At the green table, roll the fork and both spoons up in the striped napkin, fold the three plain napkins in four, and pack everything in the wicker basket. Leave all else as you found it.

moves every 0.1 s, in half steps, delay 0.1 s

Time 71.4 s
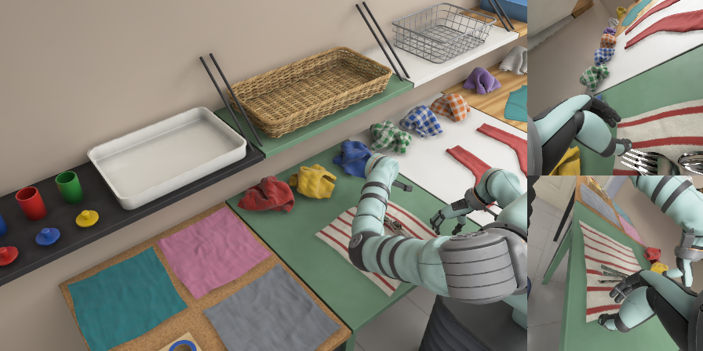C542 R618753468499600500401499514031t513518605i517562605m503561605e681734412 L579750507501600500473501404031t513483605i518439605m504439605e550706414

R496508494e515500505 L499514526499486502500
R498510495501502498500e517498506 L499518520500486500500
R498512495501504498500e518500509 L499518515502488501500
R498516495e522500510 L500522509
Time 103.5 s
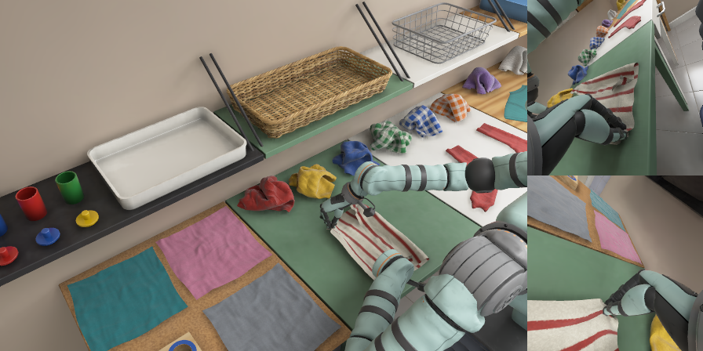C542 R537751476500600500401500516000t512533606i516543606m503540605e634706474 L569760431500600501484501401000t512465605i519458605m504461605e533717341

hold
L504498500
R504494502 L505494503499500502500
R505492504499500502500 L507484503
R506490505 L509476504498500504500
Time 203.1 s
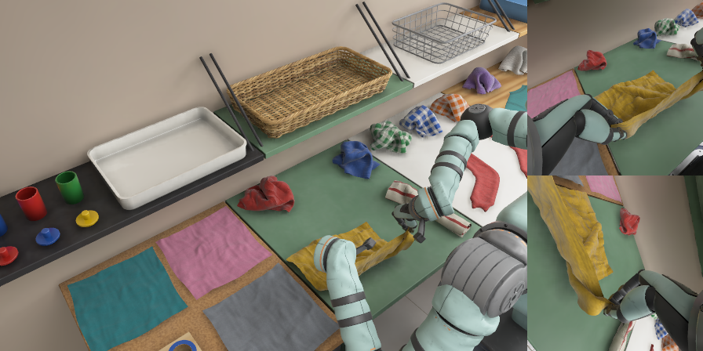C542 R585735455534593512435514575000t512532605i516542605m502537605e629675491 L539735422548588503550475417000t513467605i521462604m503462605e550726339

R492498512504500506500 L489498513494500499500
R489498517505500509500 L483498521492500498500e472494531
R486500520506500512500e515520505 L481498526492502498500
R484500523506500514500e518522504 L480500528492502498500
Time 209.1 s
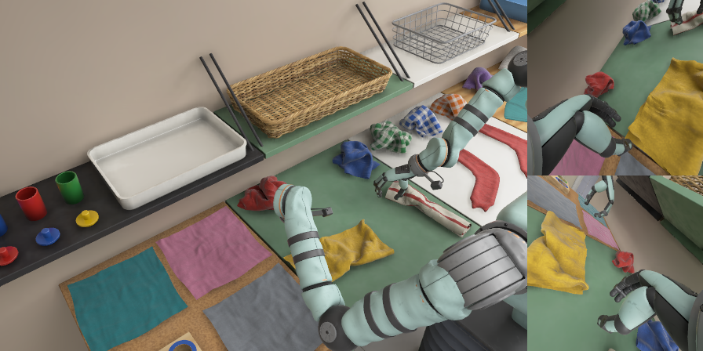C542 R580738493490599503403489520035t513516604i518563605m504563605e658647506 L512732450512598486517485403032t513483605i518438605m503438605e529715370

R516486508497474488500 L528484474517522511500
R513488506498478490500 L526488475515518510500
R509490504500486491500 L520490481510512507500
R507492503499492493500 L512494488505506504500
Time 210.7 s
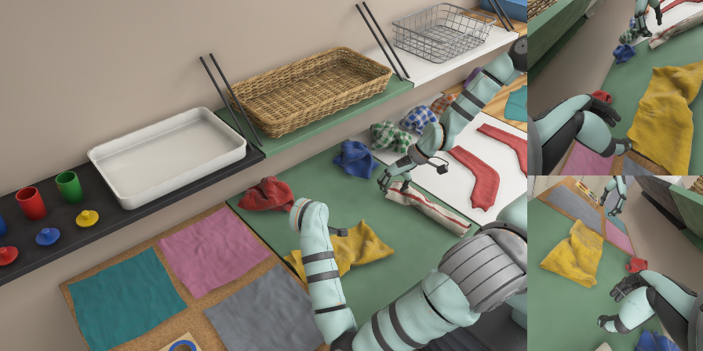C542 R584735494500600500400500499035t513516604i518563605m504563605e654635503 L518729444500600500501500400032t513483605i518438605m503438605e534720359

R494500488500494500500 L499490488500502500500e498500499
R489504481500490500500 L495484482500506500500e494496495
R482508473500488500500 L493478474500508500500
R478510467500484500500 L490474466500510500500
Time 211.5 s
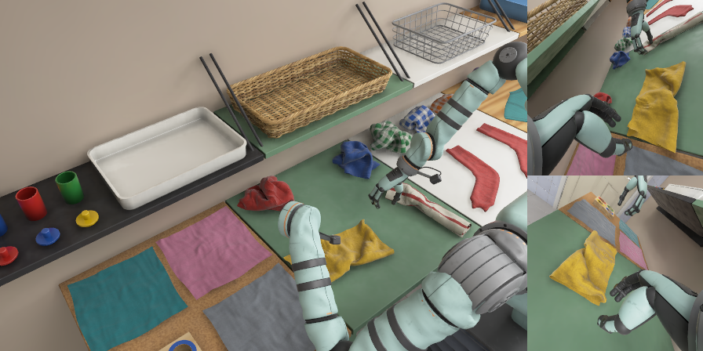C542 R575740483500600500403500478036t513516604i518564605m504563605e643639500 L514721432500600500489500401032t513483605i518438605m503438605e528714349

R481516475500482500500 L486474460498512499500e489482477
R483516476500488500500 L484474459498512499500
R484514477500492500500 L485474457500512500500
R485516480502494501500 L484476455500512500500
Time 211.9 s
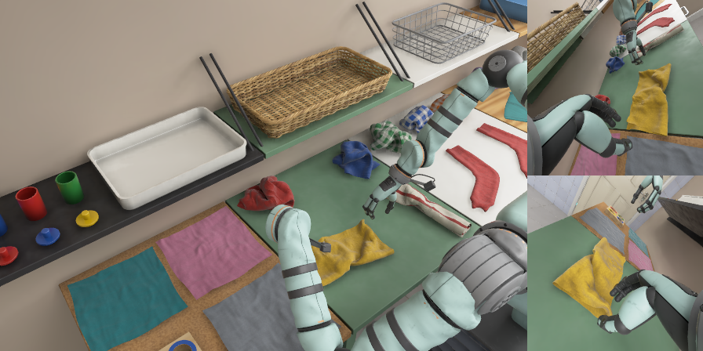C542 R571744479501600500405500468036t513516604i518564605m504563605e638642498 L511716424500600500481500402032t513483605i518438605m503438605e526711345

R485516480501494503500 L482476456500512500500
R488518483499494502500 L482480458500512500500
R489520486500494500500 L485480462500512500500
R493524492500494500500 L489482468497510501500e494486486
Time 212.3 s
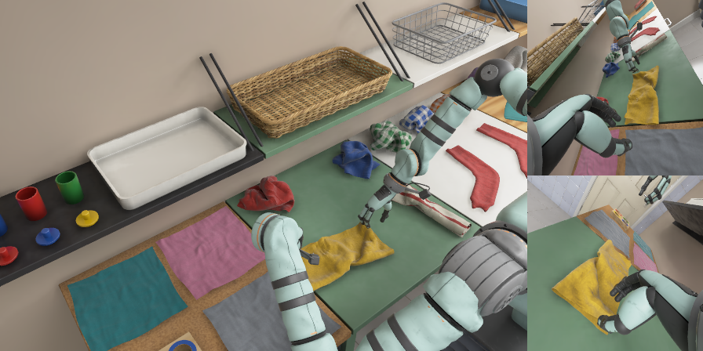C542 R567749474500600500407500463036t513516604i518564605m504563605e633648496 L506712413500600501471501404032t513483605i518438605m503438605e524704335

R496530494 L490484475497508501500
R500532496 L493488481
R501532498 L497490488
R501524498 L500494491500500500500
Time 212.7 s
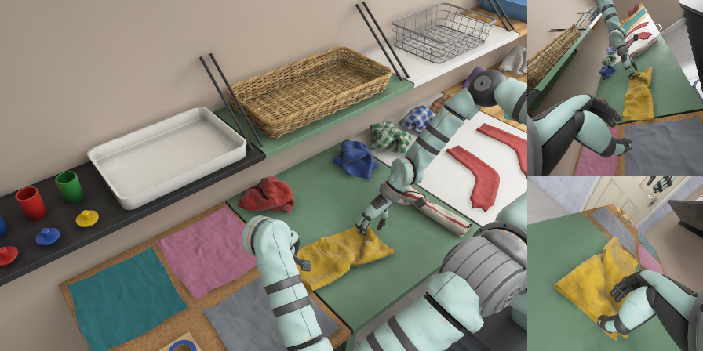C542 R567756473500600500408500462036t513516604i518564605m504563605e632654496 L504710409500600500467500406032t513483605i518438605m503438605e523703334

R501512498 L500494496
R503504499 L501496498
hold
hold
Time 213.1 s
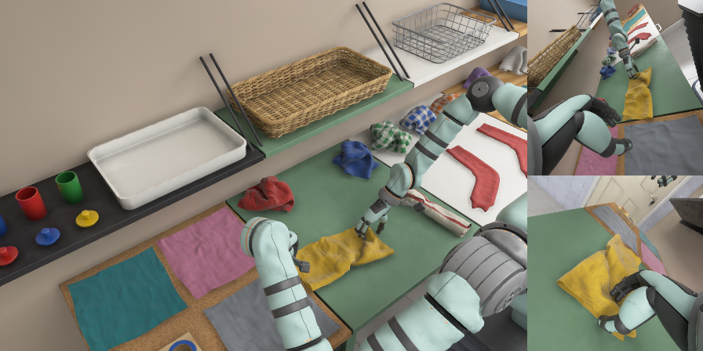C542 R566759473500600500408500462036t513516604i518564605m504563605e631658495 L503709408500600500467500406032t513483605i518438605m503438605e523702333

hold
hold
hold
R504496502
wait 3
R503498499
R503500499
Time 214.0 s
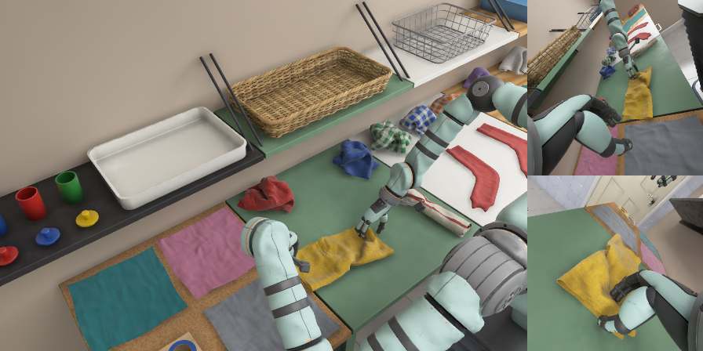C542 R567759474500600500408500462036t513516604i518564605m504563605e632658495 L503709409500600500467500406032t513483605i518438605m503438605e523702333

R503502499
R503504499
R503504499
R503502499
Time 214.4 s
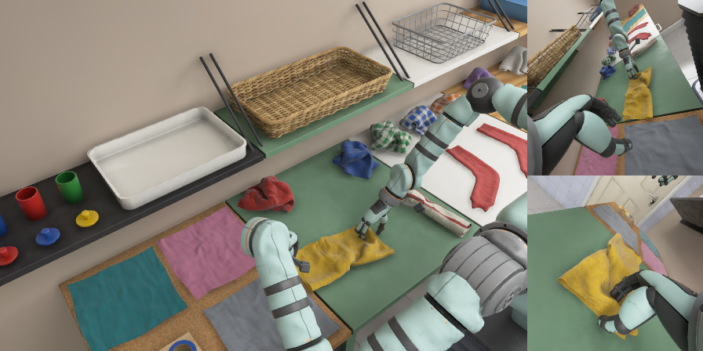C542 R567760473500600500408500462035t513516604i518564605m504563605e632659495 L503709409500600500467500406032t513483605i518438605m503438605e523702333

R503502499
hold
hold
Ri500500501m500501501
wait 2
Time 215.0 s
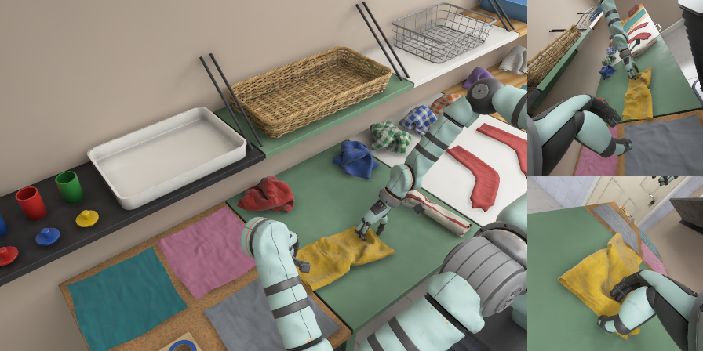C542 R567760473500600500408500462035t513516604i518563606m504563605e632659496 L504709408500600500467500406032t513483605i518438605m503438605e523702333

Rt500504500i500495500m500495500
R500502500i500494500
Ri500494500m500495500
R503500499t500503501i500494500m500495500
Rt500503501i500494500m500495500
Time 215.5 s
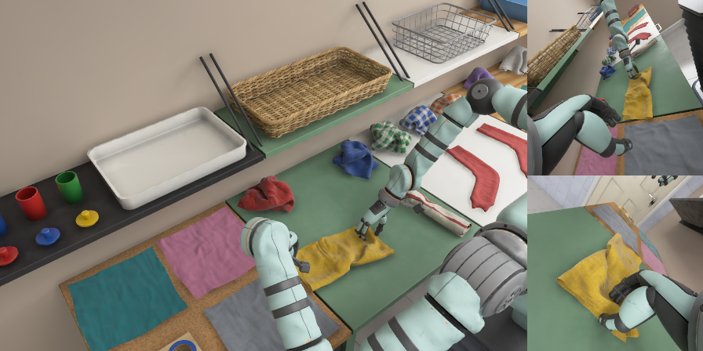C542 R566760473500600499408500462028t513519604i518560606m504559605e632659495 L503709408500600500467500406032t513483605i518438605m503438605e523702333

R504502502t500503500i500493499m500495500
Rt500505500i500493500m500495500
R504502500t499505500i500494500m500495500 L503496499
Rt499505500i500494500m500495500
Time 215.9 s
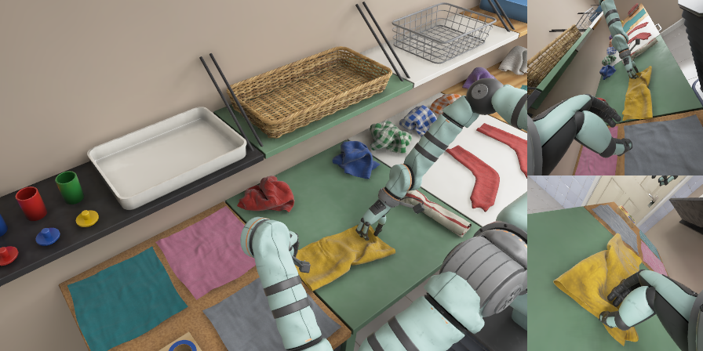C542 R566760473500600500408500462017t513523605i518552606m504552605e631659495 L504709408500600500467500406032t513483605i518438605m503438605e523702333

Rt500505500i500493500m500495500
Rt500506500i500493500m500495500
Rt500506500i500493499m500495500
Rt500506500i500491498m500495500
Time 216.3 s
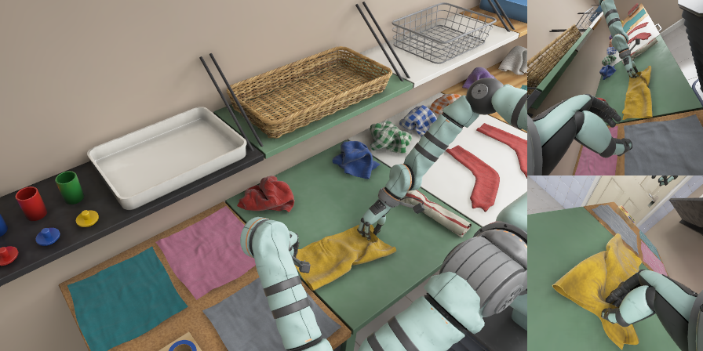C542 R566760473500600500408500462007t513528605i518547607m504547605e631659495 L504709408500600500467500406032t513483605i518438605m503438605e523702333

Rt500506500m500495500
Rt500502499i500497499m500494499
R504502502t500505498i499496498m500498499
Rt501513496i499492497m500497498
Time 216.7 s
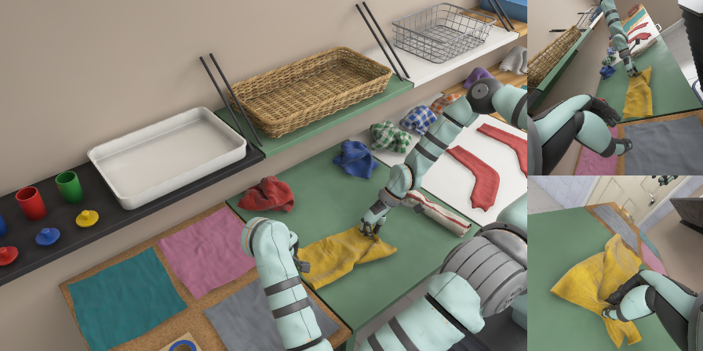C542 R566760473500600500408500462001t512529606i518542606m503542606e631659495 L504709408500600500467500406032t513483605i518438605m503438605e523702333

Rt502519494i499489495m500496497
Rt502523492i498488494m500494497
hold
Rm501494497
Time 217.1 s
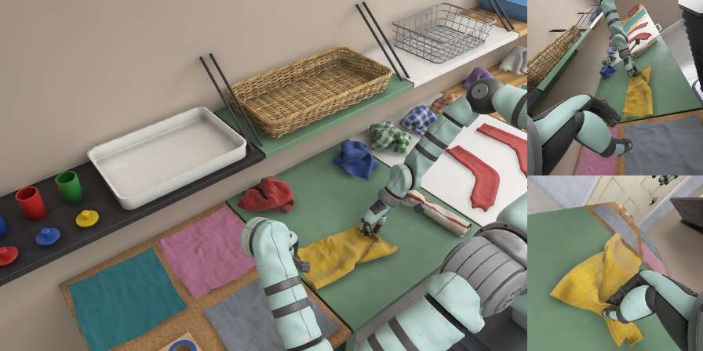C542 R566760473500600500408500462000t512529605i518540605m503542606e631659495 L504709408500600500467500406032t513483605i518438605m503438605e523702333

R501502498
hold
R501500498
hold
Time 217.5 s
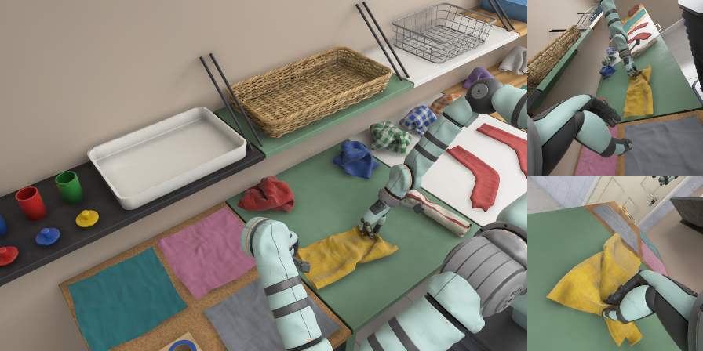C542 R566760473500600500408500462000t512529606i520539604m503543606e631659495 L504709408500600500467500406032t513483605i518438605m503438605e523702333

R500502500
hold
R501502498
hold
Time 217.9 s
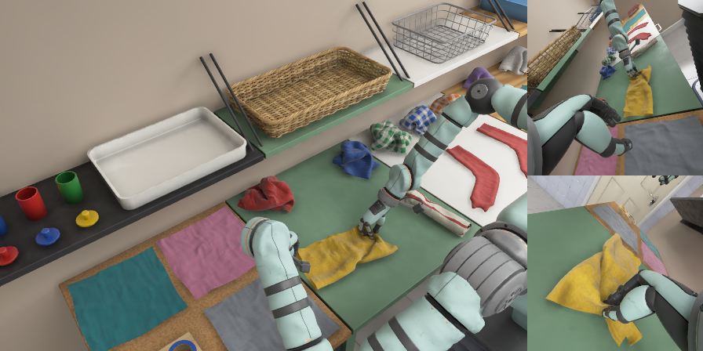C542 R566760473500600500408500462000t512529606i520538604m503543606e631659495 L504709408500600500467500406032t513483605i518438605m503438605e523702333

R500500500
R500502500
R501502498
R501502498
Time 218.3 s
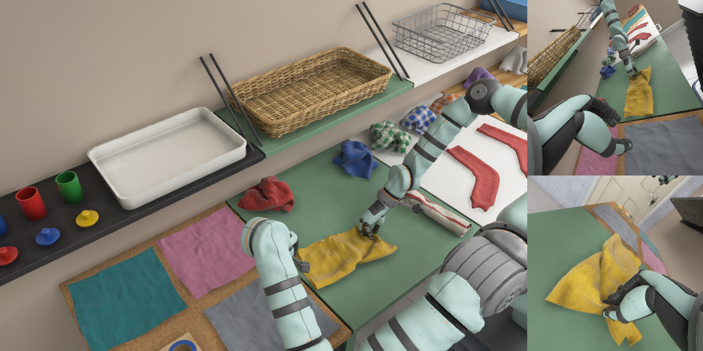C542 R565760473500600500408500462000t512529606i520538604m503543606e630659495 L504709408500600500467500406032t513483605i518438605m503438605e523702333

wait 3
R501498498
R501492498500498500500
R499484497503498499500
R495476496504500497500
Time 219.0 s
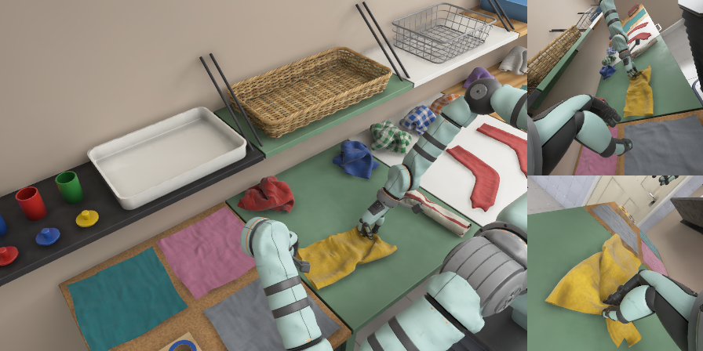C542 R565759473501600500408500461000t512528606i520538604m503543606e630658494 L503709409500600500467500406032t513483605i518438605m503438605e523702333

R492472494504500495500
R490472493505500494500
R488474492505498494500
R486474491506498492500
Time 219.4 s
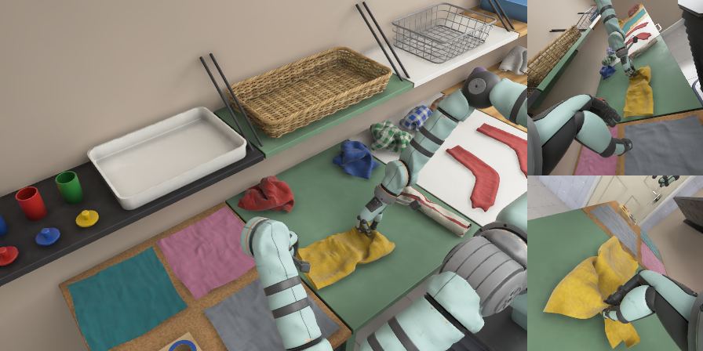C542 R563754471504600504408506461000t512528606i520538604m503543606e623649489 L504709408500600500467500406032t513483605i518438605m503438605e523702333

R485476490504498491500
R482478487504498491500
R478478485506498492500
R478480485506498492500
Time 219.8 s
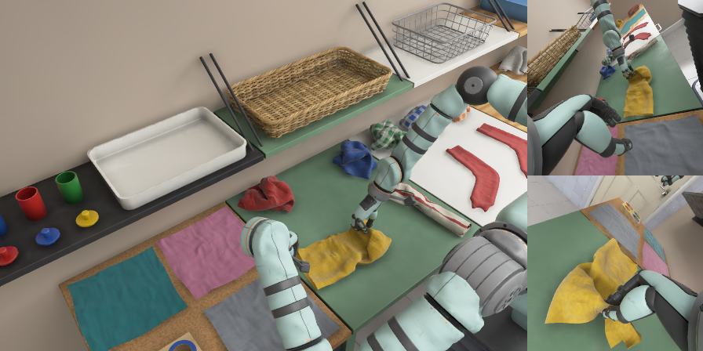C542 R559750470510599507409512460000t512528606i520538604m503543606e617643482 L503709409500600500467500406032t513483605i518438605m503438605e523702333

R479482488505498494500
R481486489504498495500
R486490491504498495500
R494494495
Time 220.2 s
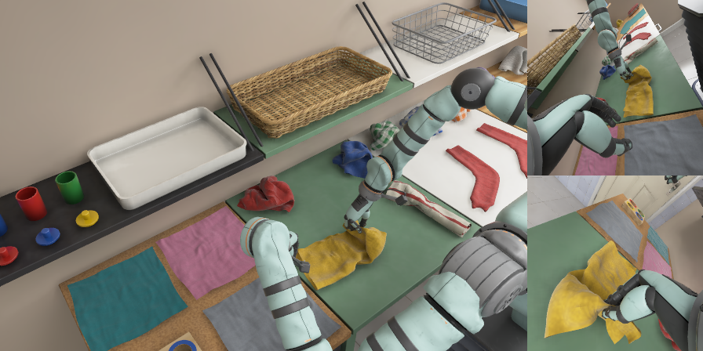C542 R554746467515598511411519459000t512528606i520538604m503543606e610640471 L503709408500600500467500406032t513483605i518438605m503438605e523702333

R499496497
hold
hold
hold
R504496500
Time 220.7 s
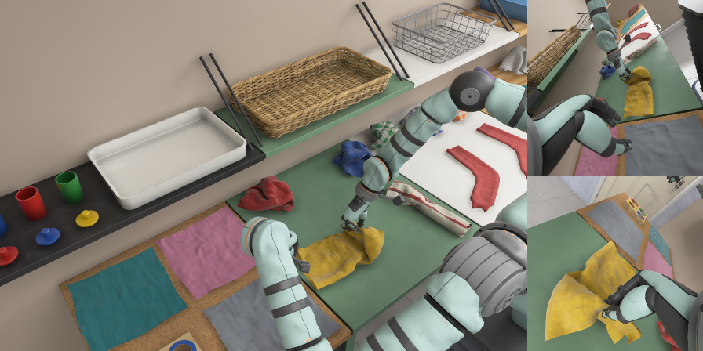C542 R553746466516598512411520459000t512528606i520538604m503543606e609639468 L504709409500600500467500406032t513483605i518438605m503438605e523702333

R505496503 B500502500
R507498503 B500504500
R509498504 B500505500
R513498506 B500506500
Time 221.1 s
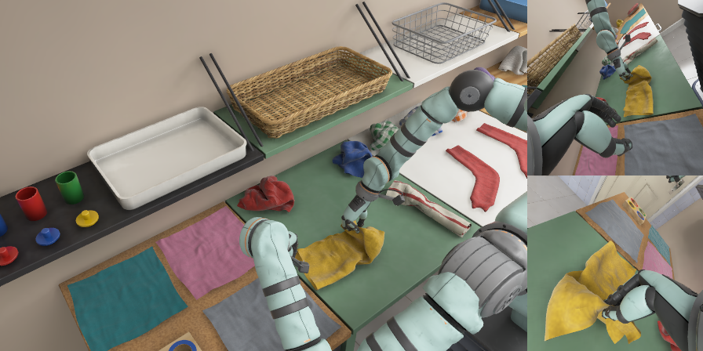C542 R553746467516598512411520459000t512528606i520538604m503543606e608639469 L503709408500600500467500406032t513483605i518438605m503438605e523702332

R516496508 B500507500
R517496511 B500508500
R517498511 B500509500
R519498511 B500511500
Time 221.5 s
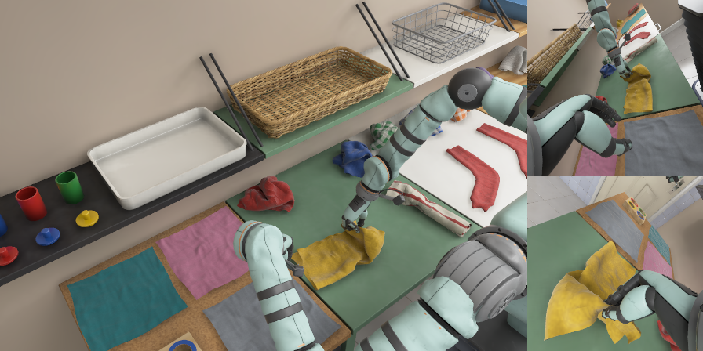C542 R553746467516598512411520459000t512528606i520538604m503543606e608638470 L500709406500600500467500406032t513483605i518438605m503438605e520702331

R521496512 B500512500
R523496513 B500513500
R524496514 B500513500
R528498516 B500514500
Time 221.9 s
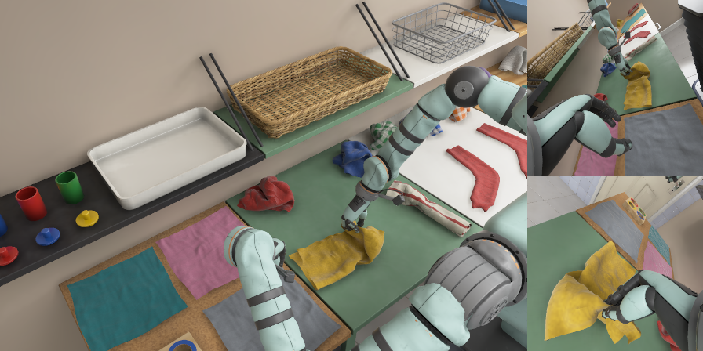C542 R553746467516598513411520459000t512529606i520538604m503543606e606637471 L495709402500600500467500406032t513483605i518438605m503438605e515702327

R529498518 B500515500
R527498518 B500515500
R527496518 B500516500
R529496518 B500516500
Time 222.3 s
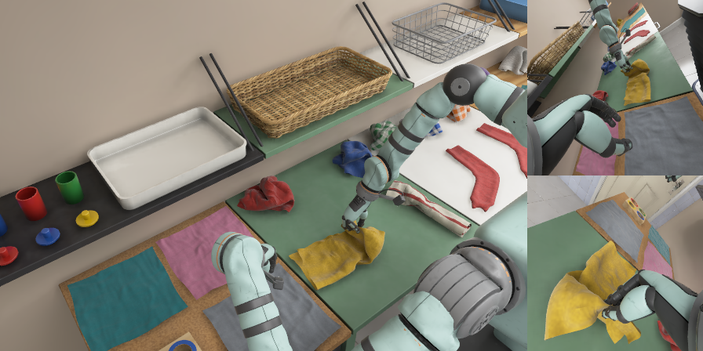C542 R553746467516598512411520459000t512529606i520538604m503543606e605637471 L490709399500600500467500406032t513483605i518438605m503438605e511702324

R529498518 B500516500
R531498519 B500517500
R531496519 B500517499
R529496518 B500516499
